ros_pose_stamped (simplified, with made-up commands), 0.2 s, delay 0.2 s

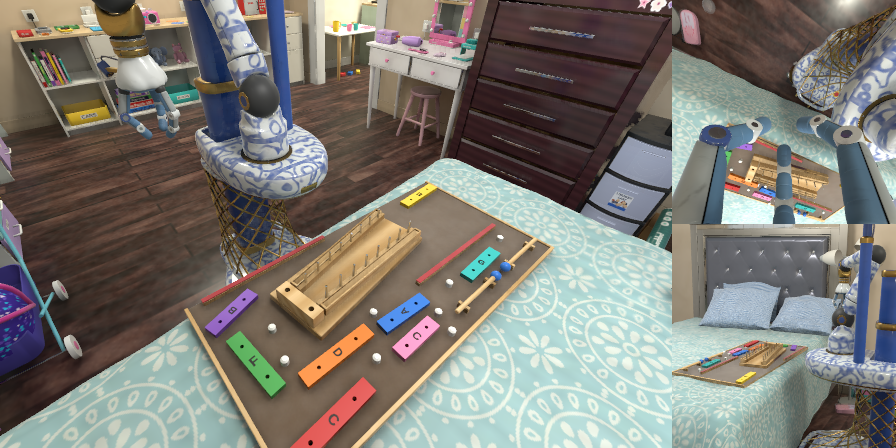R 139 -293 300, 0 0 -100, 0 100 0, 34, tips 0 -25 146, 22 13 147, -22 13 147. Base. Camera 900 -440 597, -58 51 -64, 65 76 1
pose: {position: {x: 0.1392, y: -0.2926, z: 0.3004}, orientation: {x: 0.000, y: 1.000, z: 0.000, w: 0.000}}
gripper: {position: 0.0340}
thumb: {thumb_x: 0.0000, thumb_y: -0.0252, thumb_z: 0.1463}
index: {index_x: 0.0215, index_y: 0.0126, index_z: 0.1467}
middle: {middle_x: -0.0215, middle_y: 0.0126, middle_z: 0.1467}
base: {forward: 0.0000, left: 0.0000, turn_left: 0.000}

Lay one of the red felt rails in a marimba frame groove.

pose: {position: {x: 0.1735, y: -0.3010, z: 0.3273}, orientation: {x: 0.064, y: 0.997, z: -0.037, w: -0.015}}
gripper: {position: 0.0345}
index: {index_x: 0.0219, index_y: 0.0129, index_z: 0.1468}
middle: {middle_x: -0.0219, middle_y: 0.0129, middle_z: 0.1468}
